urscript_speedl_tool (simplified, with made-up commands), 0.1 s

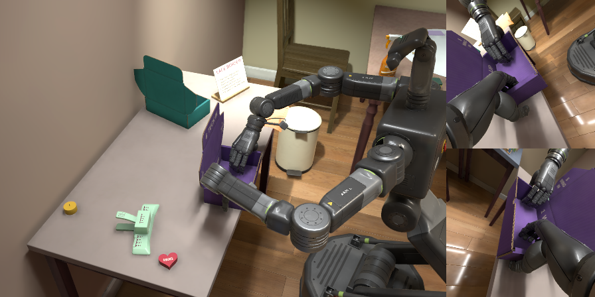R 104 1045 1163, -3 100 -3, -54 -4 -84, 63, tips 15 7 125, 21 85 126, 4 85 125, -12 86 122, -27 87 110. L 34 1039 968, -1 100 -4, -25 -4 -97, 32, tips 15 -23 124, 21 -70 126, 5 -70 126, -13 -71 121, -27 -73 110. Base. Camera 1861, 1 64 77, 100 -2 0

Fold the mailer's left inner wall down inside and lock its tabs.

right: speedl(in_tool([0.000, 0.000, 0.000, 0.00, 0.00, 0.00]), a=5)
right: rq_move(93)
right: set_thumb([0.000, 0.000, 0.000])
right: set_index([0.000, 0.000, 0.000])
right: set_middle([0.000, 0.000, 0.000])
right: set_ring([0.000, 0.000, 0.000])
right: set_little([0.000, 0.000, 0.000])
left: speedl(in_tool([0.004, 0.012, -0.161, -0.06, 0.07, 0.00]), a=5)
left: rq_move(171)
left: set_thumb([0.000, 0.000, 0.000])
left: set_index([0.000, 0.000, 0.000])
left: set_middle([0.000, 0.000, 0.000])
left: set_ring([0.000, 0.000, 0.000])
left: set_little([0.000, 0.000, 0.000])
set_base([0.000, 0.000, 0.00])
